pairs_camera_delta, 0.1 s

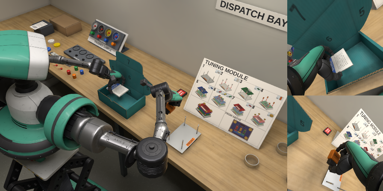R 119 61 1207, -1 74 67, 64 -52 57, 34, tips 15 14 124, 15 80 126, 6 45 62, -10 43 56, -22 42 51. L -148 -39 1395, 0 73 68, -68 50 -54, 45, tips 15 -8 122, 15 -91 121, 7 -45 62, -10 -42 56, -22 -42 51. Base. Camera 1886, 0 -73 -68

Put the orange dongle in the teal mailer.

R: position x=-1 y=-1 z=-1 rotation rx=+0.0 ry=+0.0 rz=-0.1 grip=-15 thumb thumb_x=+1 thumb_y=+12 thumb_z=-1 index index_x=+2 index_y=-13 index_z=-1 middle middle_x=+0 middle_y=+0 middle_z=+0 ring ring_x=+0 ring_y=+0 ring_z=+0 little little_x=+0 little_y=+0 little_z=+0 | L: position x=+1 y=+27 z=+28 rotation rx=+0.0 ry=+0.4 rz=-0.3 grip=-15 thumb thumb_x=-1 thumb_y=-8 thumb_z=-2 index index_x=+1 index_y=+16 index_z=-1 middle middle_x=+0 middle_y=+0 middle_z=+0 ring ring_x=+0 ring_y=+0 ring_z=+0 little little_x=+0 little_y=+0 little_z=+0 | base forward=+0 left=+0 turn_left=+0.0
